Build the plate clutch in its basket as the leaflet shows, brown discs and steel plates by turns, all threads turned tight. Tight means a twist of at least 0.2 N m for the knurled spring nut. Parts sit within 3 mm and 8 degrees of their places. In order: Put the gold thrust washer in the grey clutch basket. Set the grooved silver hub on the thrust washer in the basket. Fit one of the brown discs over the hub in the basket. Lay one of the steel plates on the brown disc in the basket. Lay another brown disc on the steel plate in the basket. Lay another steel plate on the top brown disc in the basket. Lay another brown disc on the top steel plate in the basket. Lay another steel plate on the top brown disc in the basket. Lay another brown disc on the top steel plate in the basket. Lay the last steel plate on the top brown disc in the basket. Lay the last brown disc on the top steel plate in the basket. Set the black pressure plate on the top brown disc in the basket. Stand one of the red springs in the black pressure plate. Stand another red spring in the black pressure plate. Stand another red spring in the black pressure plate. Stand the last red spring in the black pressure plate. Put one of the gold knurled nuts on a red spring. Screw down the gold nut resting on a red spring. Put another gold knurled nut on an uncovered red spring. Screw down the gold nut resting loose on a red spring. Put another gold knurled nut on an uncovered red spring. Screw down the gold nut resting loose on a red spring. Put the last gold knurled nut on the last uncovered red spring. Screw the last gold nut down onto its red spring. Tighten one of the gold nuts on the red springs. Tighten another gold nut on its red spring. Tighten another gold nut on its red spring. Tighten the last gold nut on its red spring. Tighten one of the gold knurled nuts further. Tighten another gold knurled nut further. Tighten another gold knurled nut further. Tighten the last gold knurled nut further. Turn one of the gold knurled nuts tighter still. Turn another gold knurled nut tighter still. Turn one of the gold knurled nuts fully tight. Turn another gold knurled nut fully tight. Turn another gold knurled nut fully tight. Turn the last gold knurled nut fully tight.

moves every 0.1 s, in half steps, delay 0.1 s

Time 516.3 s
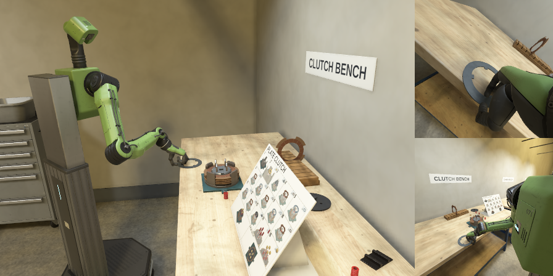C519 R453665620500600500597500524006t518533606i518564607m507545564r490542557e400612545

R481502473500490500500
R483502477500490500500
R486502482500492500500
R492502491
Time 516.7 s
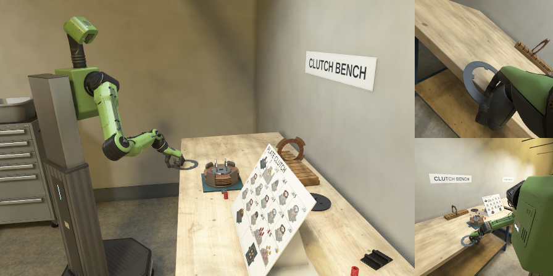C519 R449665614500600500595500531006t518533606i518563607m507545564r490542557e402603537

hold
R498502500500500500500
hold
Rt499503499
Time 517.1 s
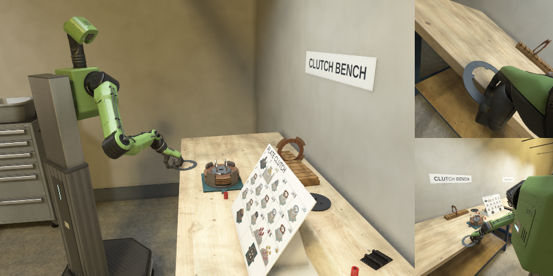C519 R448665613500600500595500532006t518533606i518563607m507545564r490542557e403601535

R500500500t499501500i500498500
Rt500499500i500501500
Rt501498500i500502500
Rt500497500i499504500
